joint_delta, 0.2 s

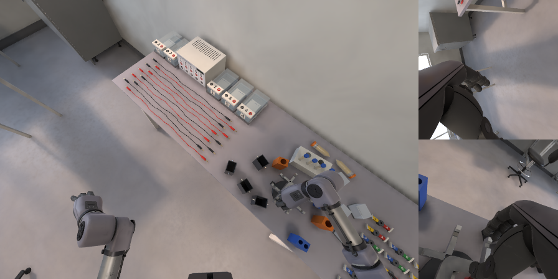R joints -26 40 121 62 -94 -99, 218 -356 134, 8 -15 -99, -49 86 -17, 49, tips 21 19 124, 24 82 126, 5 83 125, -11 41 66, -27 38 59. L joints -40 15 137 -35 -85 0, 188 449 261, -34 69 -63, -94 -21 27, 96, tips 15 12 123, 26 -105 124, 5 -106 125, -16 -106 122, -40 -102 103. Torso joints 649. Base. Camera 215 -2 916, 36 -1 -93, -3 -100 0

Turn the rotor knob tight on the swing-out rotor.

R539485472496472484504t490496500i500501500m500500500r500500500l500500500 L502494500498501495500 B500500500
